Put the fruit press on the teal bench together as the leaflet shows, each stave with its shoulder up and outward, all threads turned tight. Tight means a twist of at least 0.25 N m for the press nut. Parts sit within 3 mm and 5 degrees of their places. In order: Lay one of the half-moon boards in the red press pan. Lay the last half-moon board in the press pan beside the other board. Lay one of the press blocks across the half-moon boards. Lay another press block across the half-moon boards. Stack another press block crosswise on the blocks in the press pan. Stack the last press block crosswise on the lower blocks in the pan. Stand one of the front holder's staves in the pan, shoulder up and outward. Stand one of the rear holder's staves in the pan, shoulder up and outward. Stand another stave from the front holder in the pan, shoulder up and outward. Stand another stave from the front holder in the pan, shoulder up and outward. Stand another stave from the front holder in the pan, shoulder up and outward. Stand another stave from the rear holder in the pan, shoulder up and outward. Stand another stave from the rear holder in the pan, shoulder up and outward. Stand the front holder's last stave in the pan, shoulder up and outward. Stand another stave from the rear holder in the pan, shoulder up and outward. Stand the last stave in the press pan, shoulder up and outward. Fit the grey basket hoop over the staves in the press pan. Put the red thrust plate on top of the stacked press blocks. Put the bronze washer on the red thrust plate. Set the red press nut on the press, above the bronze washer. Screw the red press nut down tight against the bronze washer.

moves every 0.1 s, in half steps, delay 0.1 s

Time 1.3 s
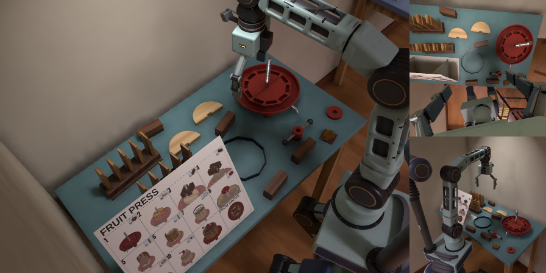C555 R519691434501600500549500587138e585639380

hold
R500496500
R500488500e500488500
R500478500e500476500
R500468500e500464500
R500458500e500458500
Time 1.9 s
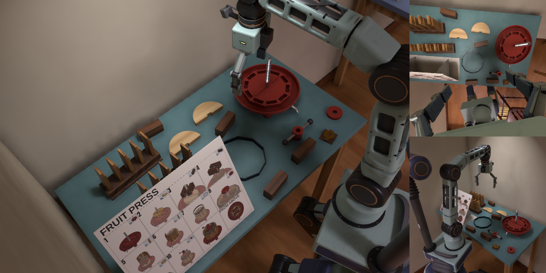C555 R519687434501600500549500587138e585637380

R500450500e499458502
R500446500e499460502
R500454500e499460502
R500460500e500460500
R500464500e500460500
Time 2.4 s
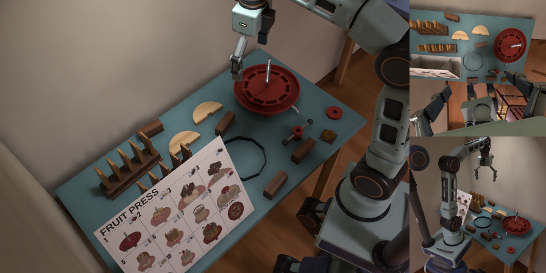C555 R519674434501600500549500587138e585625380

R500460500e500460500
R500460500e500458500
R500460500e500458500
R500458500e500458500
R500460500e500458500
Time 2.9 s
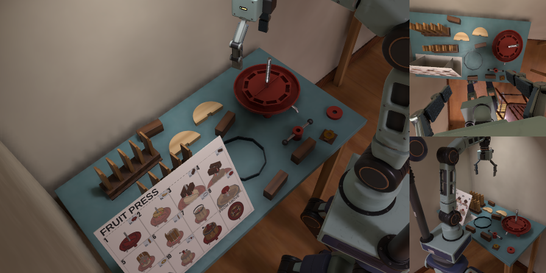C555 R519663434501600500549500587138e585614380

R500458500e500458500
R500458500e500458500
R500458500e500458500
R500460500e500458500
R500460500e500458500
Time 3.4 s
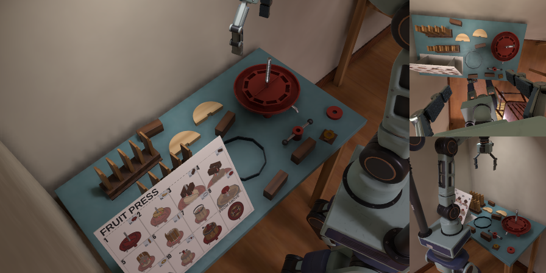C555 R519653434501600500549500587138e585603380

R500460500e500458500
R500464500e501458498
R500470500e501458498
R500482500e501472498
hold
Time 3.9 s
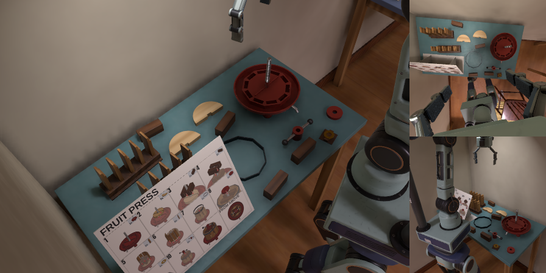C555 R519643434501600500549500587138e585592380

hold
hold
hold
hold
R487520500500502500500
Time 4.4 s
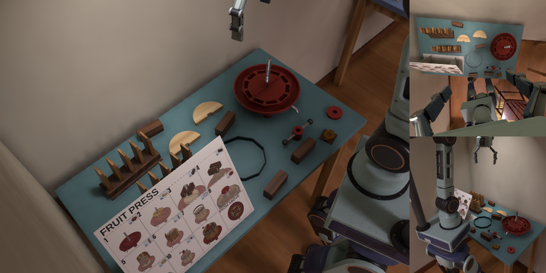C555 R519642434501600500549500587138e585590380

R472546503498504499500
R455578505497506497500
R445598507498508499500
R442606508498508499500
R441610509498510499500
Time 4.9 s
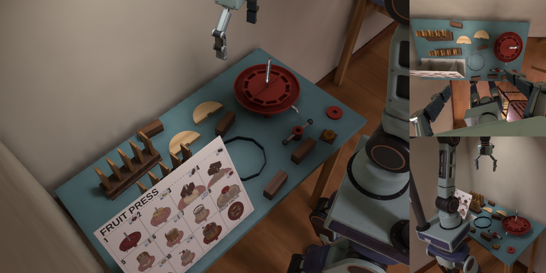C555 R509660436502600498554500584138e579592384

R445610514498510499500
R447616519497510500500
R451614522497510500500
R456614526498510499500
R459616529500508500500
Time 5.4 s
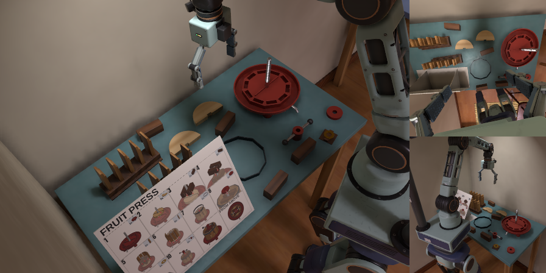C555 R495691440505600495561501579138e564599395

R464616532500508500500
R470616537500510500500
R475616541498510499500
R481614546498510499500
R485614550500510500500
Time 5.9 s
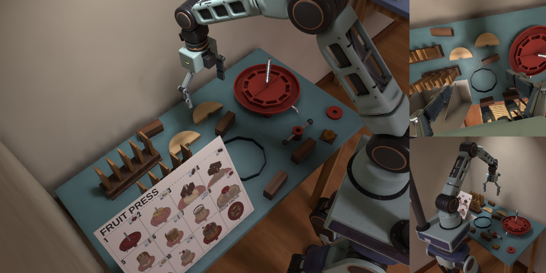C555 R486723450507599492568501573138e547613407

R487614554500510500500
R490610556500510500500
R498612560500510500500
R502612561500510500500
R505608563500508500500
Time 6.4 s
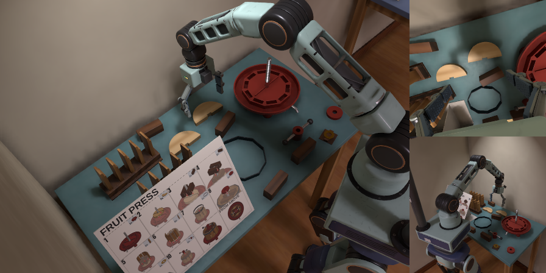C555 R484753464508599490574501567138e536635421

R505600561500508500500
R504580549501508498500
R502552532
R502524517502502501500
R502508507
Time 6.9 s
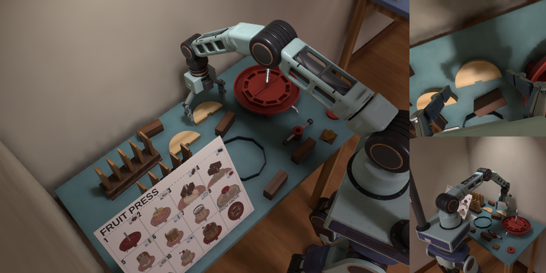C555 R485773476509599489578500562138e532659431

hold
hold
hold
hold
R499498502
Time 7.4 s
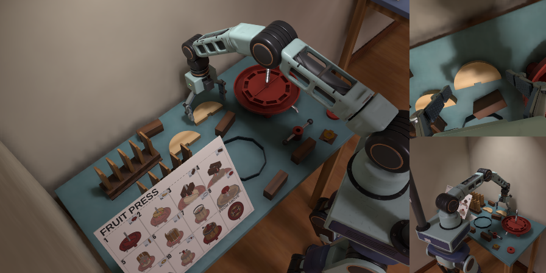C555 R485775476509599489578500562138e532660431

hold
hold
hold
R495514503
R489526507
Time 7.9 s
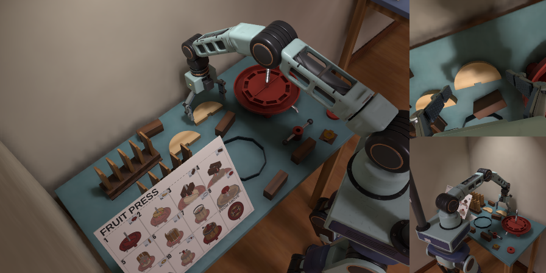C555 R485774477508599489578500562138e532660431

R492534504
R497530500
R500520500
hold
R500500500
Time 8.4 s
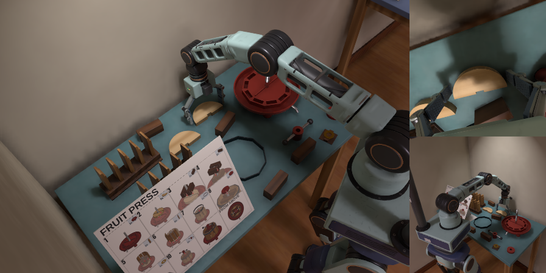C555 R483781477509599489578500562138e531668432

hold
R500500500500498500460
R500500500500498500460
R500500500500500500460
R500500500500500500460
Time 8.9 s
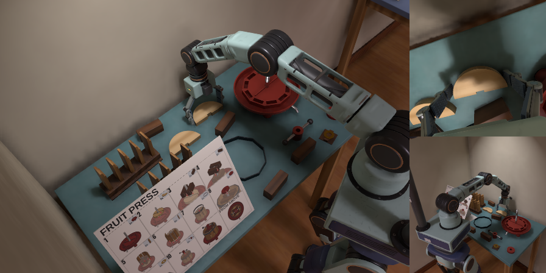C555 R483781477509599489578500563128e531668432

R502496501500500500490
R509480505500500500490
R518458512500500500490
R543442527500498500500
R567434541500496500500
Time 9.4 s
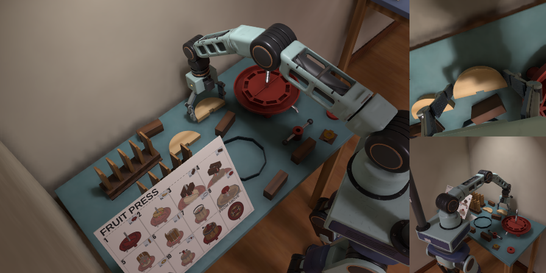C555 R486775479508599489578500563127e532663433

R585440553498496499500
R592450558498496499500
R599468562500496500500
R599478559500496500500
R602482562501494498500
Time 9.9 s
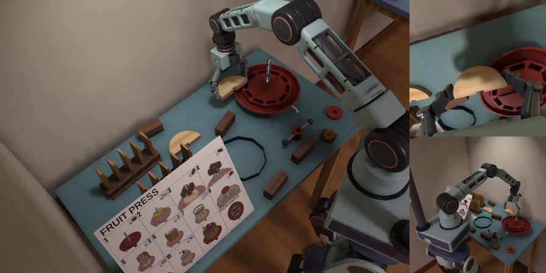C555 R510763494508599490575501566127e545649438

R600484560
R589496543500496500500
R574510523
R550522502501498498500
R527524489
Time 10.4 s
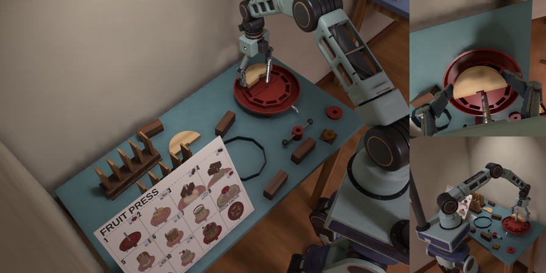C555 R533762505508599490573501569127e558645445

R509516489
hold
hold
hold
R508500491
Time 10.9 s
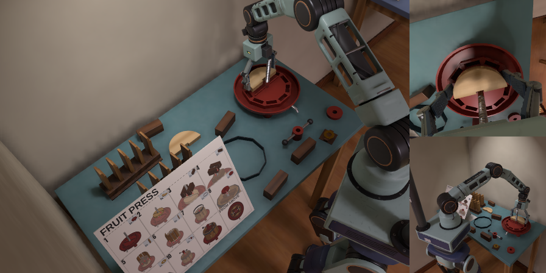C555 R535765503509599490573500569127e559645445

R511500483498500499500
R510504488
R503510497
R500512500
R500508500
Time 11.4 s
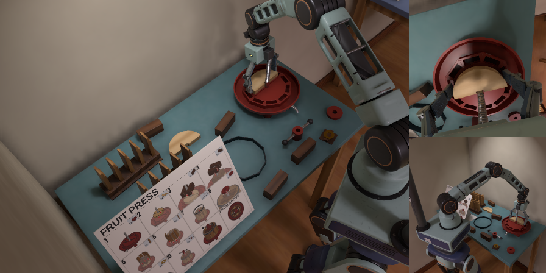C555 R537766501510599490573500569127e559644445

hold
R500502500
hold
hold
hold
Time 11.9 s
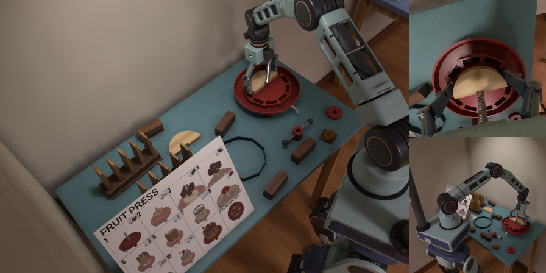C555 R537767501510599490573500569127e559645445

hold
hold
R501502498
hold
hold
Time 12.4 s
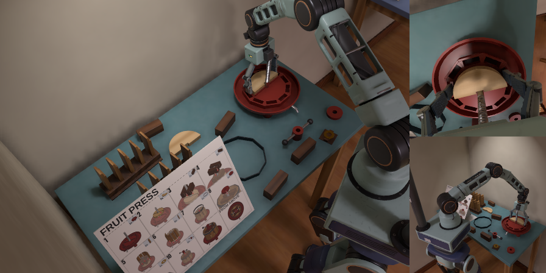C555 R537767501510599490573500569127e559645445

R500502500500500500511
hold
hold
hold
R496486499
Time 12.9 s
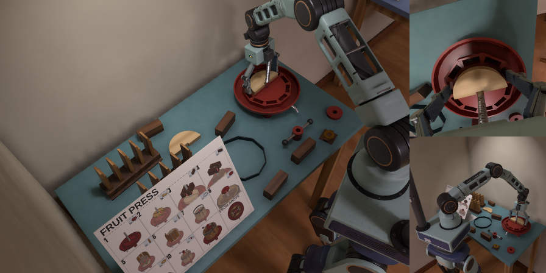C555 R537767501510599490572500569138e559645445

R490462497
R462456493
R420472487
R385494480
R376508475498502499500
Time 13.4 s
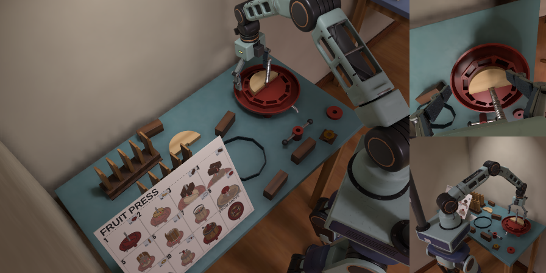C555 R525760499510599490573500569138e555642442

R375514466
R381516456
R387518442502502501500
R394518430
R403518419
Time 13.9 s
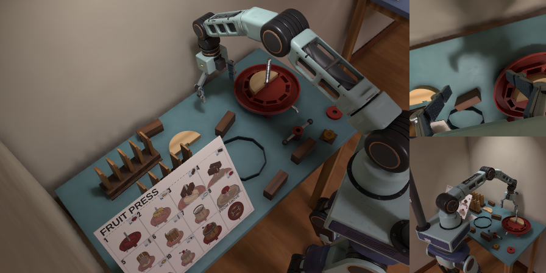C555 R493764487510599489574499567138e539655436

R412518411
R420518402500502503500
R429518394
R437516390
R447516390
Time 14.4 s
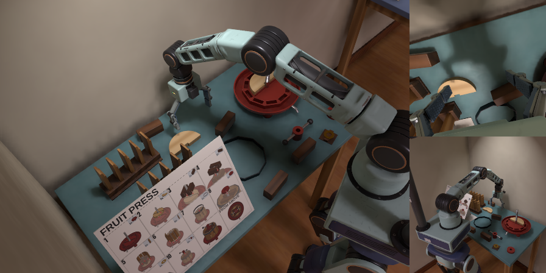C555 R471769461509599490574500567138e526657423

R459520408
R475524439
R488522467497502500500
R496512489
hold
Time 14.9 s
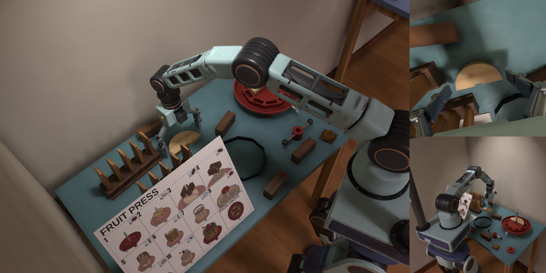C555 R463774443510599489575500566138e520657414

hold
R499514502
R499528502
R499534502
R497528503
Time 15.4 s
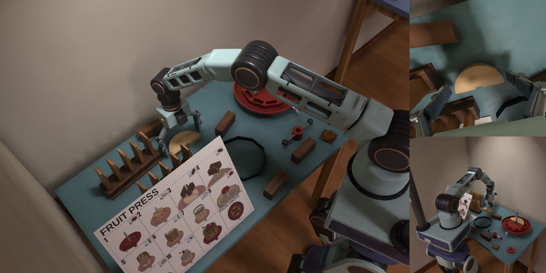C555 R463778443509599489575500566138e519660414

R499516502
hold
R500500500
hold
R500500500500500500460
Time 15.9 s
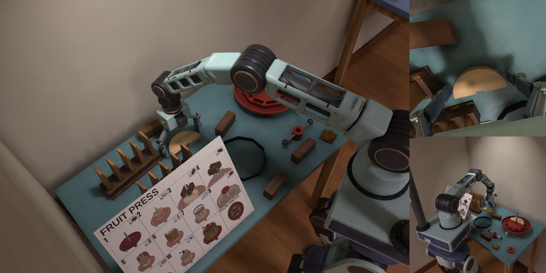C555 R462781443509599489575500566138e519663415

R500500500500500500460
R500500500500500500460
R500500500500500500460
R500500500500500500490
R500500500500500500490
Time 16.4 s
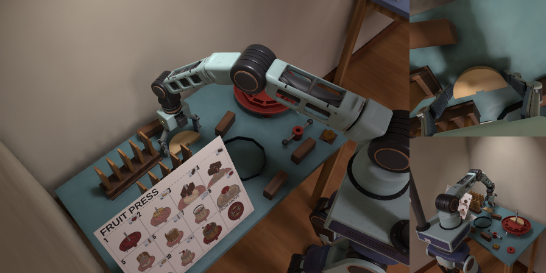C555 R462781443509599489575500566127e519663415

R503498500500502500490
R510480498503508500500
R522456498503516500500
R551440495506540499500
R582440494508562496500
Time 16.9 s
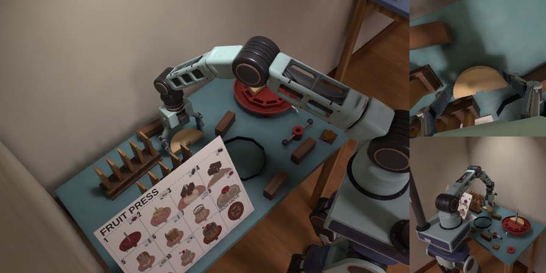C555 R466775443508599490581500559127e520657414

R599452495511578496500
R602470500510582498500
R603484509508584496500
R601488515507586498500
R597488519508584499500
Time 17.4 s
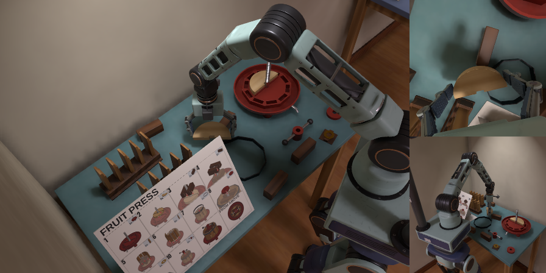C555 R492766443503600495599496488127e529631407

R595488525507584501500
R590488532506584502500
R588490537506584502500
R587490542505584504500
R585488548505584504500
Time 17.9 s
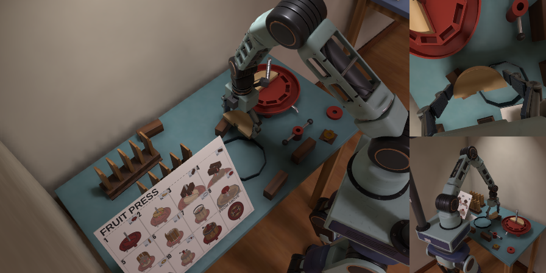C555 R517763451499600501559501420127e537621406

R580488554503582505500
R576488561503584505500
R576490569502584507500
R570490572501580508500
R570490579502584510500
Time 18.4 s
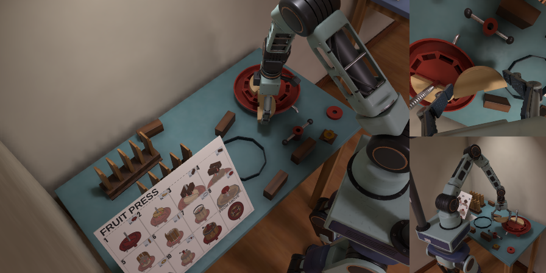C555 R537760467495600505484504401127e544619412

R564490583502582510500e523512542
R548502577501568511500e518522545
R530514568501554508500e506532541
R505524545502528504500e495534529
R489524527
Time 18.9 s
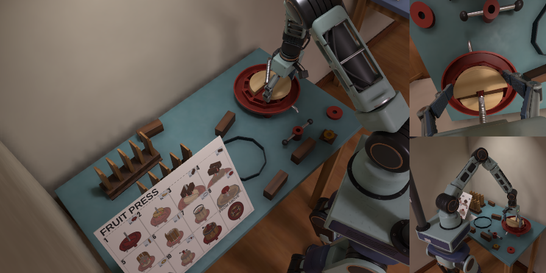C555 R550761487491599509429500430127e548624424

R488516511
R495504503500500500500
hold
hold
R489504507
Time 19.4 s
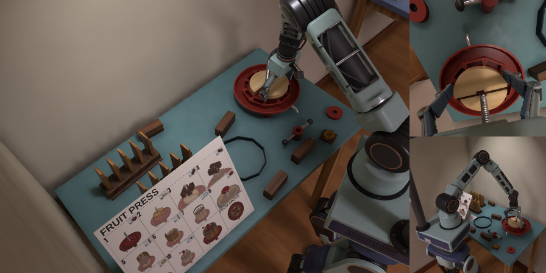C555 R548764489491599510428501431127e547628426

R479508514500502500500
R482512509
R493512502
R500510500
R500508500
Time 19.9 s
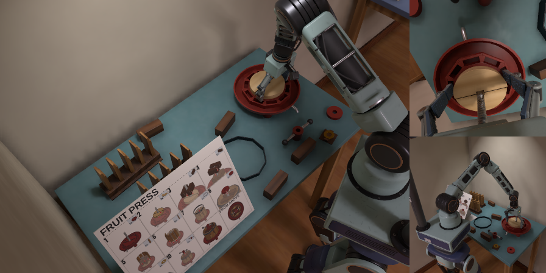C555 R545767491491599510427501431127e545631427

hold
hold
hold
R502502501500500500511
hold
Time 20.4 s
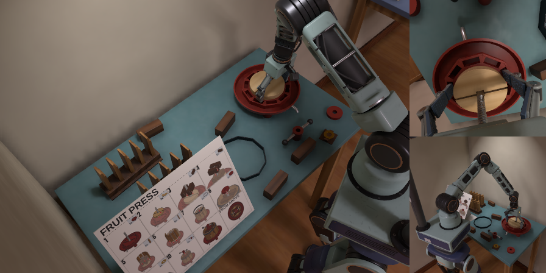C555 R545767491491599510427500431127e545632427

hold
hold
R500488500
R500470500
R498458499
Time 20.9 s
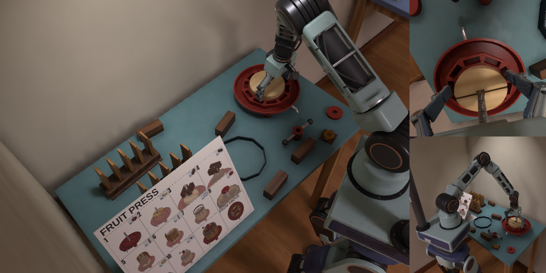C555 R545766491491599510427500431138e545631427

R498456499
R500468500
R500486500
hold
hold
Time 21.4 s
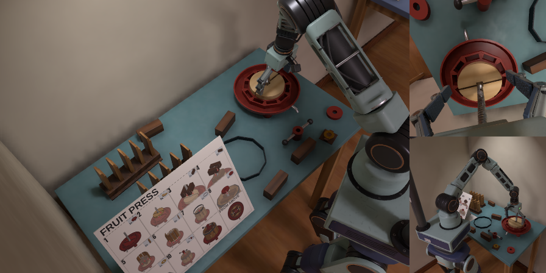C555 R545758491491599510427500431138e545626423

B500500499
B496502491
B490506475
B484510458
B479513444
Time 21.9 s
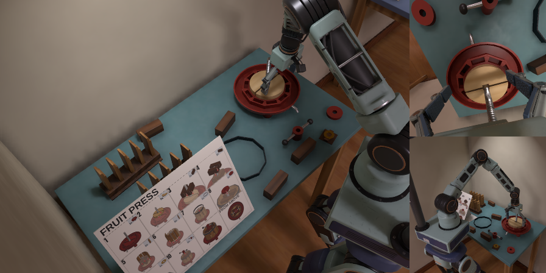C555 R553758491492599510424501435138e548626423

B476515436
B475516434
B477515438
B479513445
B485509459
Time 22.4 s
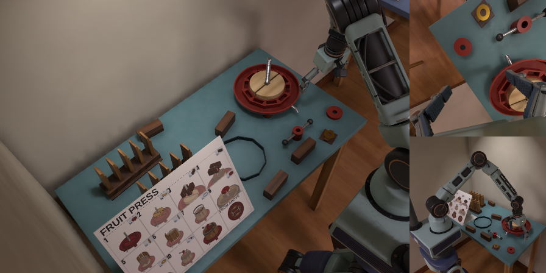C555 R589758486494599512411500454138e569626421

B491505475
hold
hold
hold
hold
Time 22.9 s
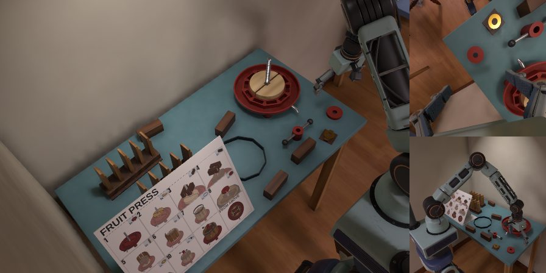C555 R598758483495599512409500460138e576626419

hold
R494502492501484498474
R488502479499464496500
R481502468501442492500
R474504459501426490500
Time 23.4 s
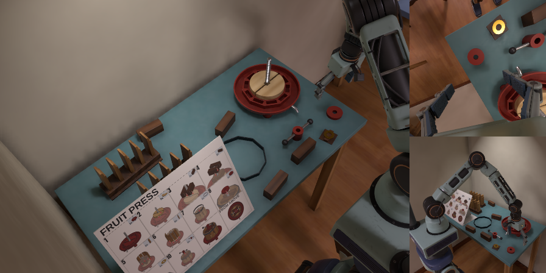C555 R597758480495599512417502444122e576625418

R472506452500418489500
R474506453500416489500
R472506452499414491500
R472506452499416491500
R472506454499416491500
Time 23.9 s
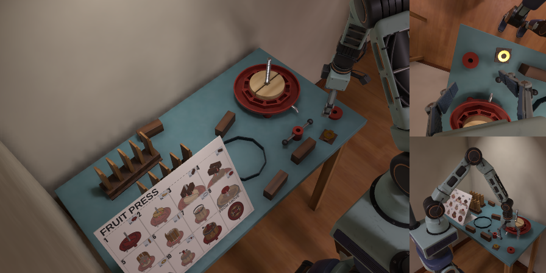C555 R590760468496599509482509402112e580619414

R472506454499416491500
R472506452498414493500
R472506452498416493500
R472504452498414493500
R472506454498414495500
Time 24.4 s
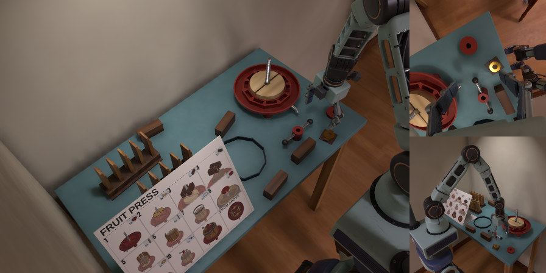C555 R582762455498600507559507419112e583614411

R472506454498416495500
R472506452498416495500
R471506450498414495500
R470506452498414495500
R472504454497418497500
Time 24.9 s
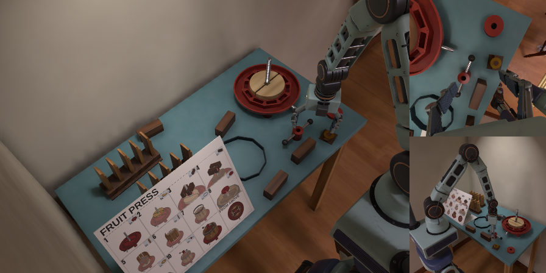C555 R575763442499600504599502488112e584612408

R470506452497416497500
R473506455497418497500
R475506457496424499500
R480504466498442499500
R487502476498460499500
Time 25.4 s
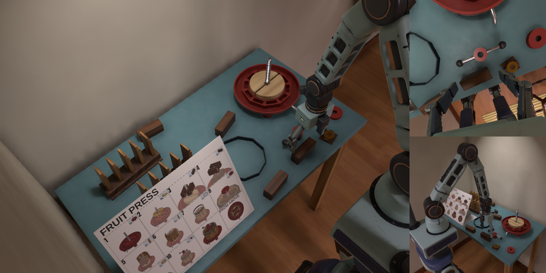C555 R568765430500600501581500559112e582611407

R493500489498480499500
hold
hold
R503520503
R507538505
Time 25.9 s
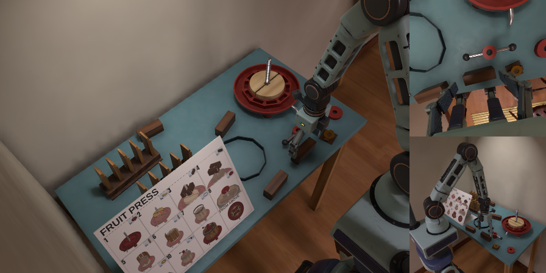C555 R567765428500600500572500569112e581611406

R505546504
R501540503
R501524498
hold
R500500500
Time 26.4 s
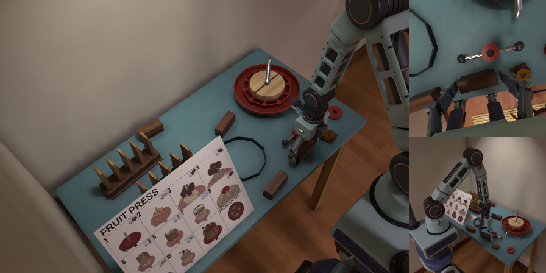C555 R567774428500600500572500569112e577619413

hold
R500500500500500500460
R501500498500500500460
R500500500500500500460
R500500500500500500460
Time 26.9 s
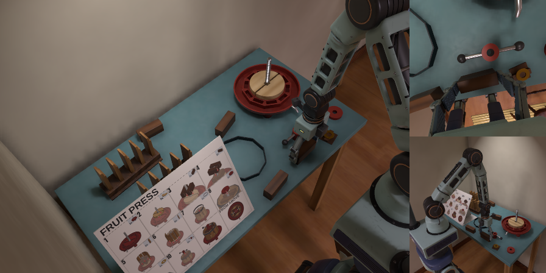C555 R567774428500600500572500569096e577619413

R500500500500500500490
R500500500500500500490
R499496502500500500490
R499478504500502500500
R494454511500508500500
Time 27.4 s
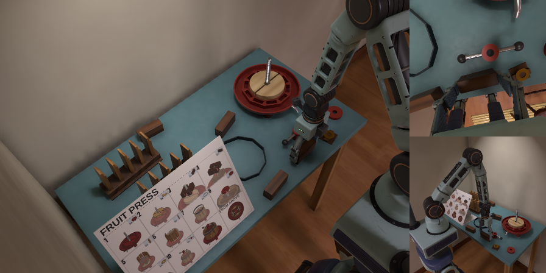C555 R567774429500600500572500569095e577619413

R478434533500526500500
R463428559500544500500
R448442582500560500500
R437460595499574502500
R434474600499580502500
